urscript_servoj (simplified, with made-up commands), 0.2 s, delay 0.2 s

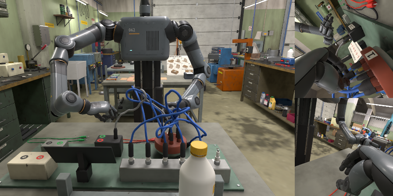R joints 62 48 -105 60 -22 82 68, 432 -151 126, -49 16 -86, -32 88 35, 21, tips 17 28 123, 25 66 125, 6 66 124, -13 40 67. L joints -18 31 -31 103 -9 21 -58, 502 142 149, 100 -4 -7, 3 99 -10, 6, tips 16 -36 123, 25 -60 125, 6 -57 124, -14 -43 56. Torso joints 785. Base. Camera 1281 107 473, -96 -8 -28, -8 100 -1
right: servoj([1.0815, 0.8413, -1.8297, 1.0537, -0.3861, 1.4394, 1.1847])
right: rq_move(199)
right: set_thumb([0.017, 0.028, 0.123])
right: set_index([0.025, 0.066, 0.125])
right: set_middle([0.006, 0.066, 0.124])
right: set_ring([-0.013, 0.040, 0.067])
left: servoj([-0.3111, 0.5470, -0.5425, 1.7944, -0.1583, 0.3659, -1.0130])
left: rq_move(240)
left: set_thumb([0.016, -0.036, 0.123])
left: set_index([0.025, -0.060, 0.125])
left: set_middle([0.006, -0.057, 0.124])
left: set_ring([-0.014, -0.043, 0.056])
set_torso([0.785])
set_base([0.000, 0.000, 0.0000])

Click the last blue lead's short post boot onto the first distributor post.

right: servoj([1.0814, 0.8424, -1.8295, 1.0559, -0.3864, 1.4384, 1.1851])
right: rq_move(198)
right: set_middle([0.006, 0.066, 0.125])
right: set_ring([-0.013, 0.040, 0.066])
left: servoj([-0.3130, 0.5486, -0.5422, 1.7970, -0.1583, 0.3656, -1.0119])
left: rq_move(255)
left: set_thumb([0.020, -0.061, 0.112])
left: set_index([0.024, -0.044, 0.119])
left: set_middle([0.006, -0.045, 0.118])
left: set_ring([-0.013, -0.043, 0.057])
set_base([0.000, 0.000, -0.0002])
